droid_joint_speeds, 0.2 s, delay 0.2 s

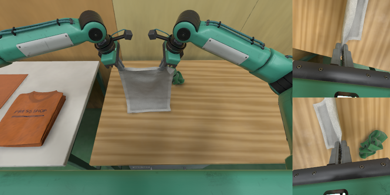R joints 80 34 -70 107 77 -87 -22, 596 -71 1099, 24 26 -94, 97 0 25, 4. L joints 94 41 -88 109 87 -75 -23, 595 111 1098, 23 -25 -94, -97 -1 -24, 5. Torso joints 691. Base. Head 0 52. Camera 131 0 1475, 61 0 -79, 0 -100 0

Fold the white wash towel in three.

[0.17, -0.16, 0.07, -0.44, 0.04, -0.05, -0.31, 1.00, 0.10, -0.17, 0.11, -0.47, 0.13, -0.13, -0.31, 0.96, 0.000, 0.000, 0.000, 0.00, 0.00, 0.00]
